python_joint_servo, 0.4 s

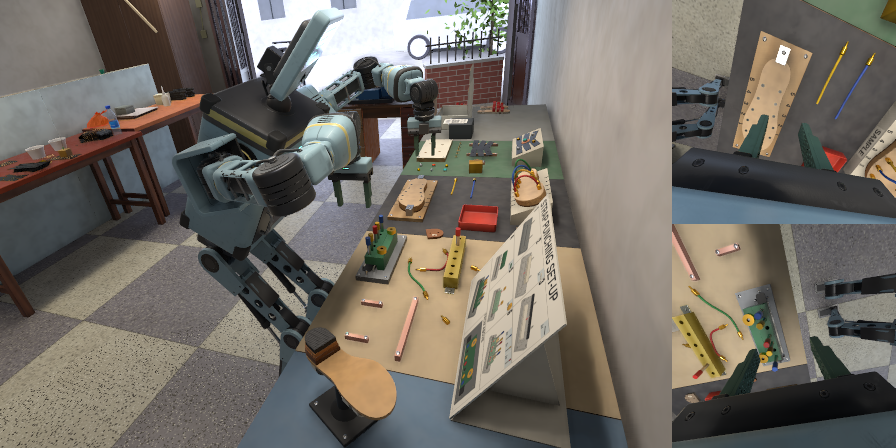R joints 132 35 -86 128 -77 92 4, 367 -108 973, 2 1 -100, -100 1 -2, 70. L joints -21 120 51 110 106 -81 -41, 474 348 952, 0 1 -100, 99 13 0, 43. Torso joints 368. Base. Camera 732 -1025 1443, -37 80 -47, 93 36 -12
right.servo_j([2.300, 0.609, -1.500, 2.234, -1.339, 1.606, 0.073])
right.gripper.move(0.070)
left.servo_j([-0.362, 2.094, 0.890, 1.914, 1.851, -1.409, -0.713])
left.gripper.move(0.043)
torso.move(0.368)
base.move(0.000, 0.000, 0.000)

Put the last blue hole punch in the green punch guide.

right.servo_j([2.341, 0.715, -1.454, 2.304, -1.255, 1.645, 0.049])
left.servo_j([-0.363, 2.095, 0.890, 1.913, 1.850, -1.408, -0.713])
